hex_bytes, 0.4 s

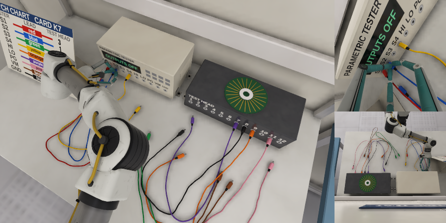R -244 664 539, 37 62 69, -29 79 -54, 2, tips 0 0 195, 10 5 199, -9 5 200. Base. Camera 724, 0 89 45, 100 0 0

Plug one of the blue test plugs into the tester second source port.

7FC7F78128008157FAEC18007E481080682580C80181B80A800800800
